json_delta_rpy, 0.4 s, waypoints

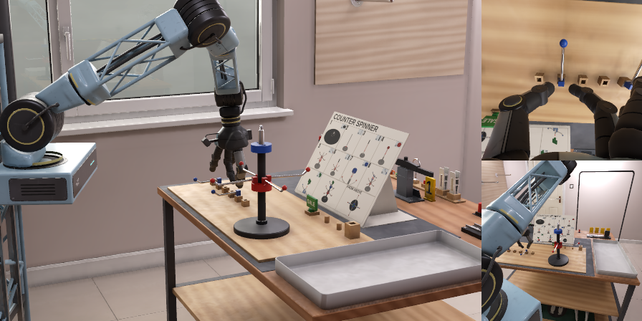R 574 429 85, 7 2 -100, -38 92 0, 26, tips 0 -26 176, 30 125 157, 0 24 178, -30 125 157. Base. Camera 564 -1871 702, 1 97 -24, 100 -1 -1

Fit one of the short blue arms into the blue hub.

{"arm": {"position": {"x": 4.6, "y": 1.3, "z": -31.8}, "rotation": {"roll": 0.1, "pitch": 0.0, "yaw": 0.0}, "grip": 0.13, "thumb": {"thumb_x": 0.0, "thumb_y": 5.0, "thumb_z": 0.0}, "index": {"index_x": 0.0, "index_y": 0.1, "index_z": -0.1}, "middle": {"middle_x": 0.0, "middle_y": -4.0, "middle_z": 0.0}, "ring": {"ring_x": 0.0, "ring_y": 0.8, "ring_z": -0.1}}}
